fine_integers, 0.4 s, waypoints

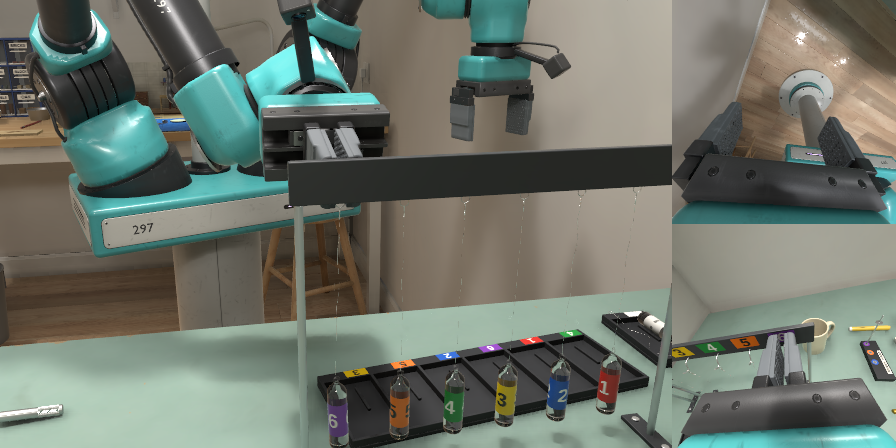R 751 -136 231, 93 -31 -20, -31 -95 0, 6. L 420 299 182, 0 0 -100, 0 -100 0, 94. Camera 1114 -333 329, -84 45 -31, 47 88 -1
75143,-13632,23069,22599,-3650,18454,620,42004,29856,18191,31415,-2,1,9400

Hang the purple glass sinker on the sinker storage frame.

75144,-13627,23077,22738,-3582,18416,1320,42003,29858,18190,31415,-1,0,9400
